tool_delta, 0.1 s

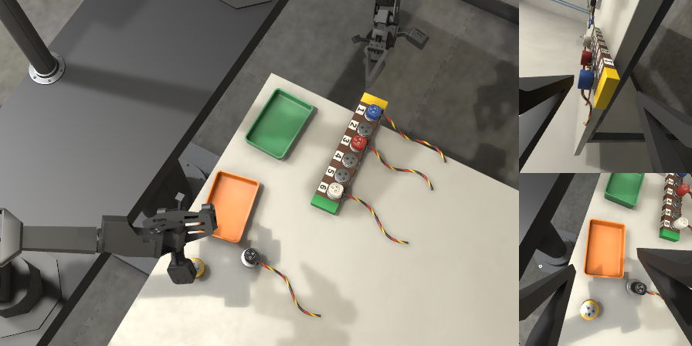R -243 1707 517, 28 80 53, 95 -32 -2, 66. L 137 1866 881, -24 20 -95, 3 98 20, 66. Camera 2690, -6 94 33, 100 7 0

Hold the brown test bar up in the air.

R500500500 L502504522513499501500
